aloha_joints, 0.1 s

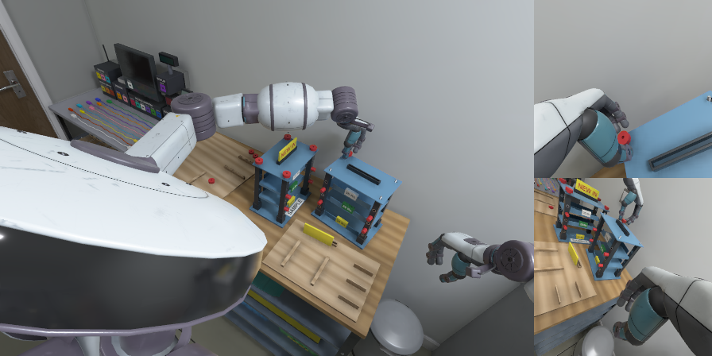R joints 119 59 -111 101 99 -40 -10, 732 -244 197, 1 0 -100, 67 74 1, 31, tips 22 32 153, 33 84 154, 9 83 154. L joints 104 38 -82 82 58 -72 54, 901 193 272, 0 -1 -100, -99 -12 0, 35, tips 21 -30 154, 34 -85 155, 9 -85 155. Torso joints 514. Base. Camera 68 -180 890, 54 51 -67, 72 -69 5
[1.821, 0.669, -1.426, 1.436, 1.008, -1.254, 0.939, 0.29, 0.021, -0.030, 0.154, 0.034, -0.085, 0.155, 0.009, -0.085, 0.155, 2.070, 1.021, -1.935, 1.765, 1.728, -0.703, -0.167, 0.26, 0.022, 0.032, 0.153, 0.033, 0.084, 0.154, 0.009, 0.083, 0.154, 0.514, 0.000, 0.000, 0.000]

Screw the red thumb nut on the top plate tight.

[1.851, 0.581, -1.461, 1.397, 0.895, -1.515, 1.362, 0.29, 0.021, -0.030, 0.154, 0.034, -0.085, 0.155, 0.009, -0.085, 0.155, 2.075, 1.023, -1.932, 1.766, 1.729, -0.706, -0.168, 0.26, 0.022, 0.032, 0.153, 0.033, 0.083, 0.154, 0.009, 0.083, 0.154, 0.513, 0.000, 0.000, 0.000]
